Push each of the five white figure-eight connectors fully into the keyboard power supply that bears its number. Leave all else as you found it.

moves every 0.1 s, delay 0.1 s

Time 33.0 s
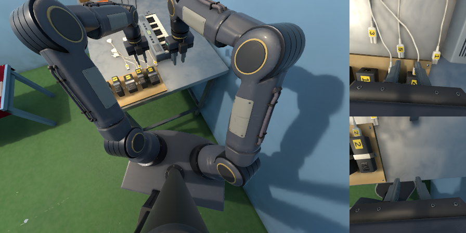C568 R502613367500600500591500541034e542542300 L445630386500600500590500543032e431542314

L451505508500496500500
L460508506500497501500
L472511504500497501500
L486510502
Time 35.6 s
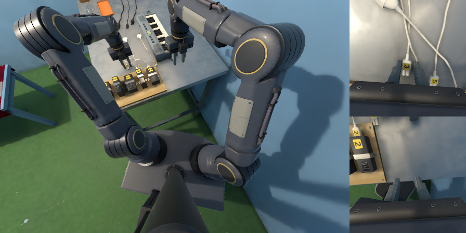C568 R502613367500600500591500541034e542543300 L424642389501600500591499542026e425548319

hold
hold
hold
hold
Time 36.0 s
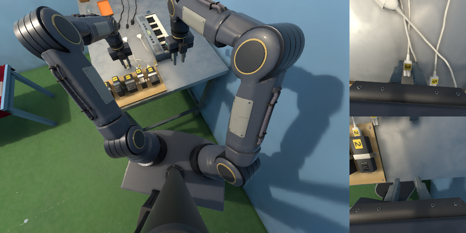C568 R502613367500600500591500541034e542543300 L424642389501600500591499542019e425548319

hold
hold
hold
L498492500
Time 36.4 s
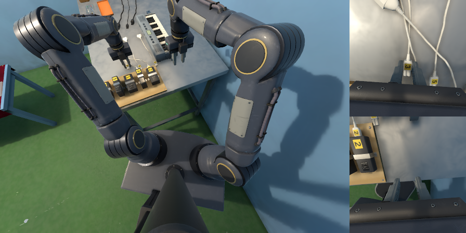C568 R502613367500600500591500541034e542543300 L424642389501600500591499542019e425548319

L497483500
L495472496
L490466490500501500500
L479473480
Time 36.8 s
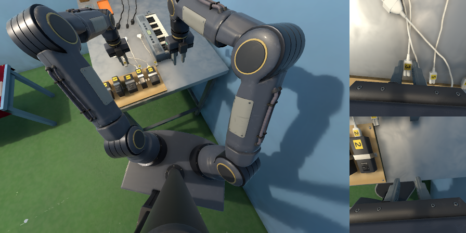C568 R502613367500600500591500541034e542542300 L421632387500600501591500542019e425545314

L469487472500501500500
L463496468500501500500
L463499468
L464502468500501500500
